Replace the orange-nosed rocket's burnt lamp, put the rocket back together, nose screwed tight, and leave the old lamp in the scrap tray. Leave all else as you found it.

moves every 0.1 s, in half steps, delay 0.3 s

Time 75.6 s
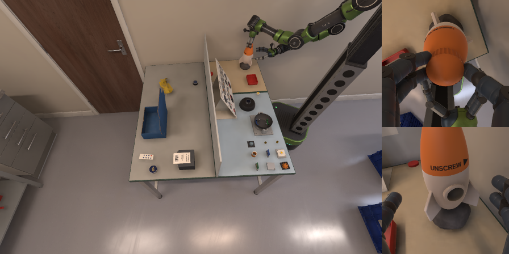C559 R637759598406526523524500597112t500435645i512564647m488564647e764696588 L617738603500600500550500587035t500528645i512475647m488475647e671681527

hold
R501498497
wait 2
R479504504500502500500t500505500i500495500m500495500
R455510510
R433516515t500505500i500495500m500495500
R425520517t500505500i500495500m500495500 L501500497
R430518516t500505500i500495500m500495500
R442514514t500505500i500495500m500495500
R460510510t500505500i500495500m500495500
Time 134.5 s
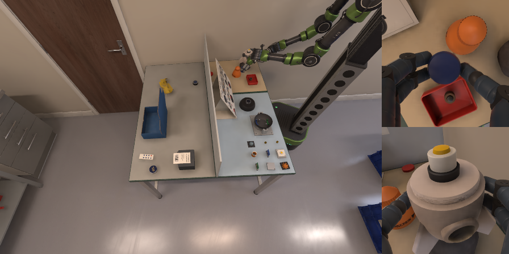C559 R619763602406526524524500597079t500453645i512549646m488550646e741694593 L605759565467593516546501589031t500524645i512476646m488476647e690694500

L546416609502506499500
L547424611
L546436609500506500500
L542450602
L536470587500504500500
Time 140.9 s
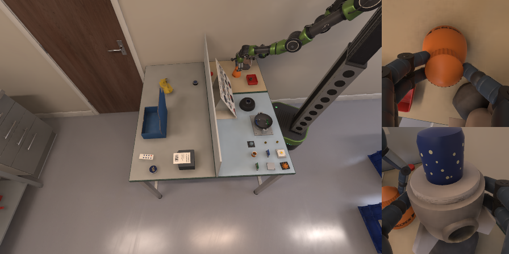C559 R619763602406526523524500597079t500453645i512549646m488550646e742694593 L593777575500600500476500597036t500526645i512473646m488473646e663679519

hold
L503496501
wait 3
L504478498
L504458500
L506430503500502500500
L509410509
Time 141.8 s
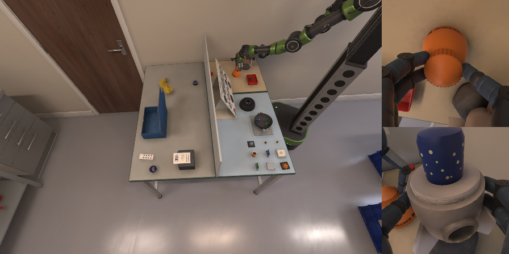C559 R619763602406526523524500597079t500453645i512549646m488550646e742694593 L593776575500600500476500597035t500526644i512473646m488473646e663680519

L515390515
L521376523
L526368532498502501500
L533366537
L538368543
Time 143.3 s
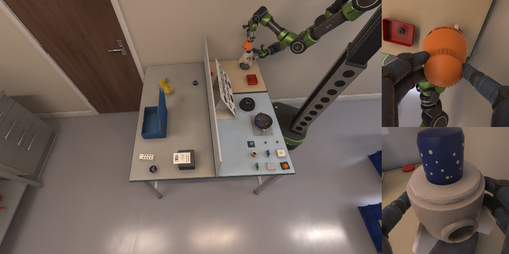C559 R619763602406526523524500597079t500453645i512549646m488550646e742694593 L612718597499600499479500598035t500526644i512473646m488473646e677685523

L514580509
L508584503
L504578500500502500500
L504562498
L502544499
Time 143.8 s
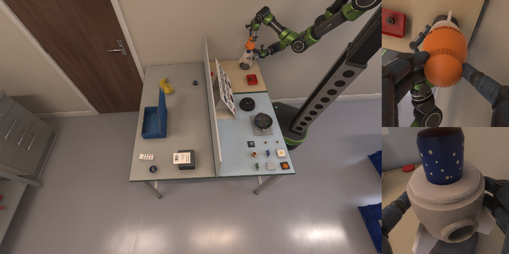C559 R619763602406526523524500597079t500453645i512549646m488550646e742694593 L617727603500600500480500598035t500526644i512473646m488473646e679686523

L501524497
L502510499
hold
Lt500478492m500521493
hold
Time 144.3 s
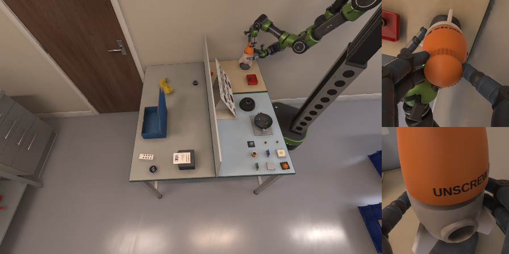C559 R619763602406526523524500597079t500453645i512549646m488550646e742694593 L617738603500600499481501598035t500526644i512473646m488473646e680686523

hold
L504498498502542499500t500481494i500517495m500517495
L504496495502584499500t500484496i500514496m500515496
L504496495502620499500t500486497i500513497m500513497
L504498498502634499500t500488497i500512497m500512497
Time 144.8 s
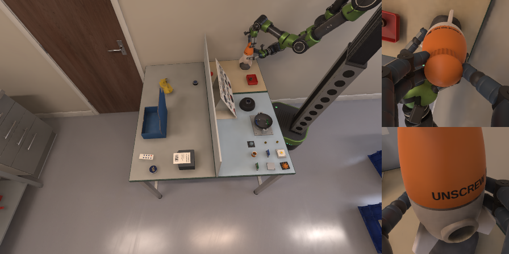C559 R619763602406526524525500597079t500453645i512549646m488550646e742695593 L617738603500600499482501598035t500526645i512474646m488473646e679686523

L502498499502640499500t500488497i500510497m500510497
L502498499502640499500t500489498i500509498m500509498
L502498499501640497500t500490498i500508498
L502498499501640497500t500491498m500508498
L502498499501640497500i500507498
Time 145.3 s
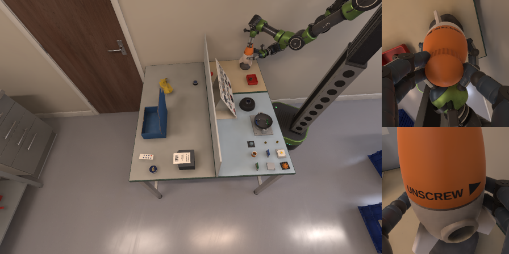C559 R619763602406526524525500597079t500453645i512549646m488550646e742694593 L618738603499600499566501575036t500527645i512474646m488473646e669678530

L504496498501634497500t500491498m500507498
L504496498499598498500
L504496500499558498500
hold
hold
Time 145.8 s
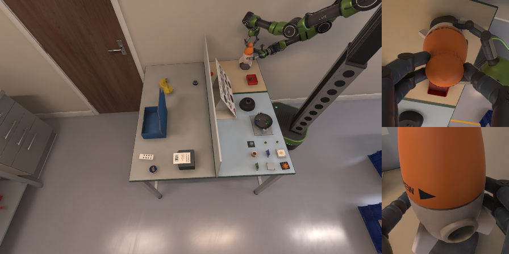C559 R619763602406526524525500597079t500453645i512549646m488550646e742694593 L618738603500600501600500495037t500528645i512474646m488473646e659664542

hold
hold
L502496499501498502500t500492499i500506499m500506499
L502498499501488502500t500497500i500502500m500502500
L502498499501450502500t500501500i500499500m500499500
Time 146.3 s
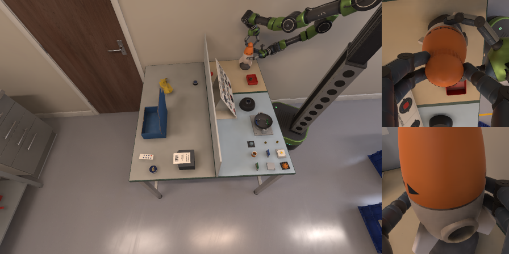C559 R619763602406526524525500597079t500453645i512549646m488550646e742695593 L618738603501600500599499484037t500528645i512474646m488473646e658661545

L501498497501408502500t500502500i500498500m500498500
L501498497500374500500t500503500i500496500m500497500
L503498496500358500500m500497500
L504498495502352499500t500502500m500498500
L505498497502348499500
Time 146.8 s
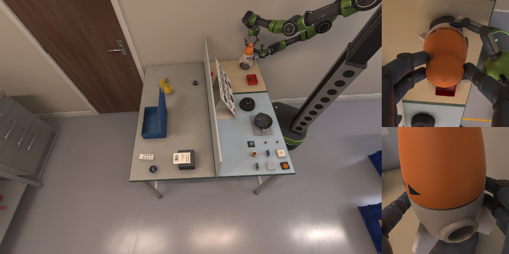C559 R619763602406526523524501597079t500453645i512549646m488550646e742694593 L617738603499600500597501523042t500531646i512472647m488471647e662669538

L505498497504348498500
L505498497504348498500
L506498499503348501500i500499500
L504498500503356501500
L504496503504396503500
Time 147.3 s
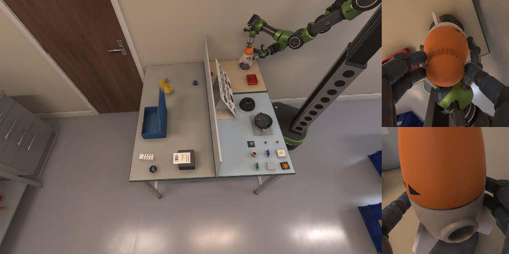C559 R619763602406526523524500597079t500453645i512549646m488550646e742694593 L618738603500600498531502595046t500532646i512469647m488469647e674683526

L501496502504440503500
hold
hold
hold
hold
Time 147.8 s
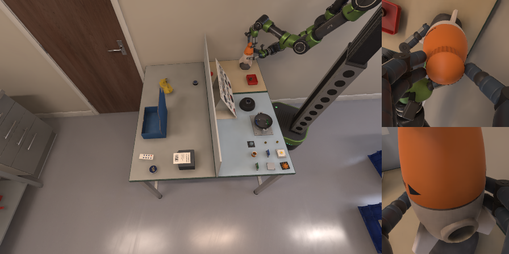C559 R619763602406526524524500597079t500453645i512549646m488550646e741694593 L618738603500600500465500594046t500532646i512469647m488469647e681687522

Lt500495500i500504500m500504500
L502500499t500494500i500505500m500505500
L502500499500502500500i500505500m500505500
L502500499500510500500t500497499i500501500m500501500
L501500497500548500500t500492498i500505499m500505499
L501500497500592500500t500488496i500509498m500508498
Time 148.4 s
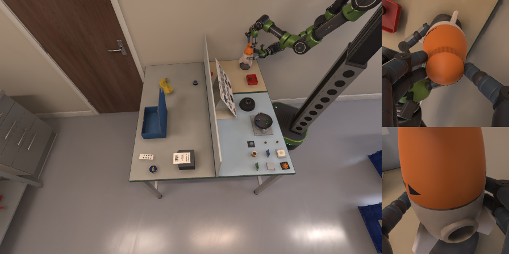C559 R619763602406526524524500597079t500453645i512549646m488550646e742694593 L618738603500600500465500594039t500529646i512472647m488472647e682687522

L501498497500626500500
L500498500500644500500t500488497i500509498m500508498
L500498500502650499500
L500498500504654498500
L500498500503654496500t500489497
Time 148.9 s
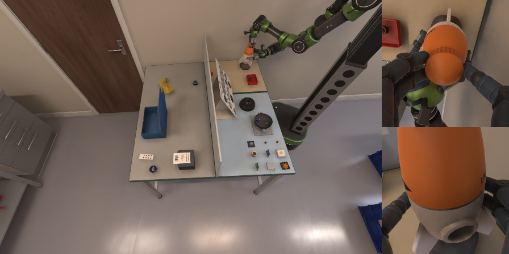C559 R619763602406526524525500597079t500453645i512549646m488550646e742694593 L618738603499600499512501599037t500527645i512473646m488473646e676684525

L500498500501654497500
L500498500501652497500
L503498501499646498500
L504496500498606496500
L506496499498562496500
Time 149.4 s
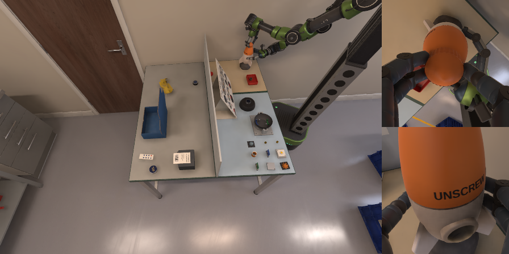C559 R619763602406526524525500597079t500453645i512549646m488550646e741694593 L617738603498600500591502541037t500527645i512473646m488474646e663670537

hold
hold
L502498499500504500500
hold
hold
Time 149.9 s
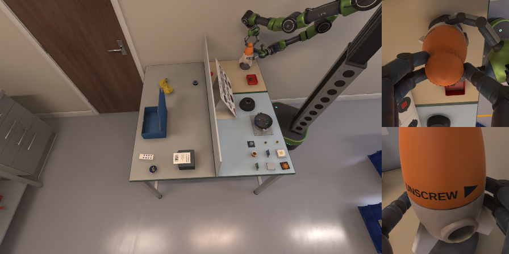C559 R619763602406526524525501597079t500453645i512549646m488550646e742695593 L618738603500600500599500485037t500527645i512473646m488474646e658661544

hold
L503496501500498500500t500491498i500507499m500506499
L502498499500490500500t500497500i500502500m500502500
L502498499501450502500t500501500i500499500m500499500
L500498500501408502500t500502500i500498500m500498500
L502498499500372500500t500503500i500496500m500497500
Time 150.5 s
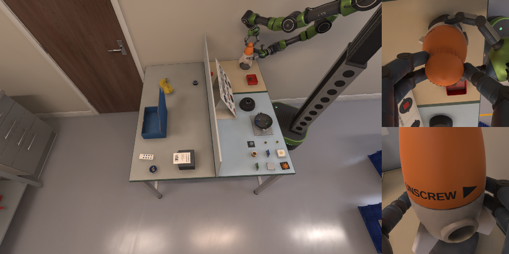C559 R619763602406526524525501597079t500453646i512549646m488550646e742694593 L618738603500600500599500485037t500527645i512473646m488474646e658661544

L503498496500356500500i500497500
L504498495502350499500m500498500
L505498497502350499500
L505496497504348498500
L504496500502348499500
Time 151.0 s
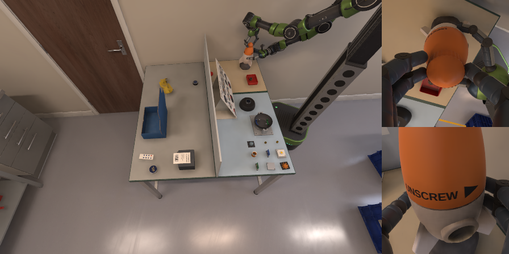C559 R619763602406526523524500597079t500453646i512549646m488550646e742694593 L617738603499600499586502551044t500532646i512470647m488470647e666675533

L504498500503348501500m500499500
L504498500503358501500
L504498503504396503500
L501496502504440503500
hold
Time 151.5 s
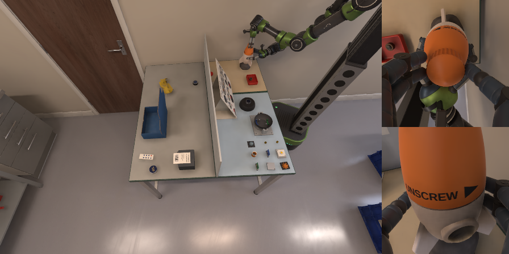C559 R619763602406526523524500597079t500453646i512549646m488550646e742694593 L618738603501600498490502600045t500532646i512469647m488469647e679685523

Lt500501500
Li500499500
hold
Lt500496500i500504500m500504500
Lt500495500i500505500m500505500
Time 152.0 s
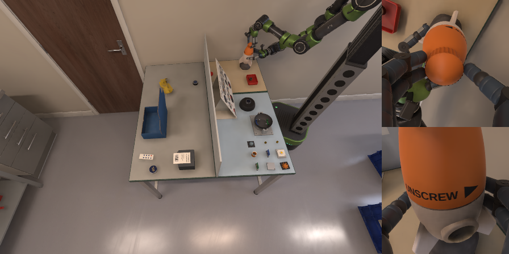C559 R619763602406526524524500597079t500453646i512549646m488550646e742694593 L617738603500600500465500594046t500532646i512469647m488469647e681687522

Lt500495500i500505500m500505500
L504500498500502500500t500495499i500503499m500504499
L504500498500510500500t500487496i500510497m500510497
L504500498500548500500t500480493i500515496m500515496
L501500497500592500500t500483494i500513496m500513496
L501498497500626500500i500513497m500513497
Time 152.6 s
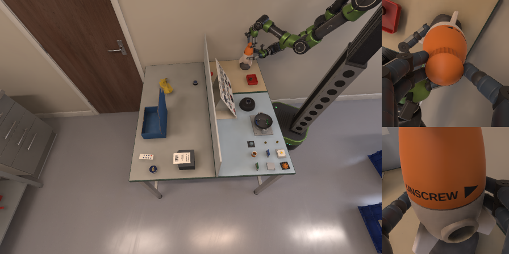C559 R619763602406526523524501597079t500453646i512549646m488550646e742694593 L618738603500600500466500594038t500528645i512473646m488473646e681687522

L500498500502644499500t500485495
L500498500502650499500m500512497
L500498500504652498500i500512497
L500498500501654497500
L502498499501654497500
